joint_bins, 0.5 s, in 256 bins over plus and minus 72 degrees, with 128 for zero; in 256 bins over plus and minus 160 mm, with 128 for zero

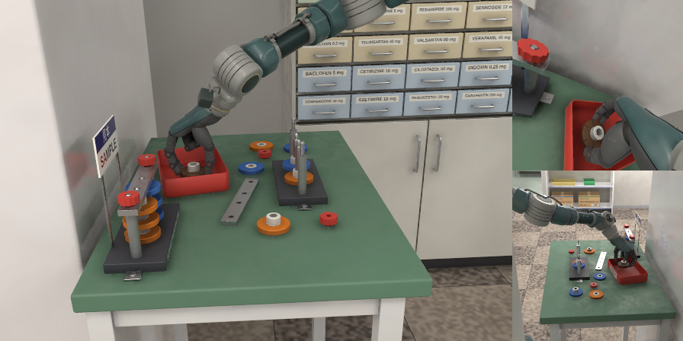R joints 66 9 -91 52 37 -58 76, 701 -4 37, -2 -1 -100, 97 -23 -1, 48, tips 15 12 124, 24 75 125, 7 76 125, -10 42 56, -22 42 51. Torso joints 825. Camera 451 920 406, 12 -92 -37, -99 -12 -3

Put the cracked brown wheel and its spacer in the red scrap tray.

125 126 128 122 127 132 127 88 128 128 128 128 128 128 128 128 128 128 128 128 128 128 128 128
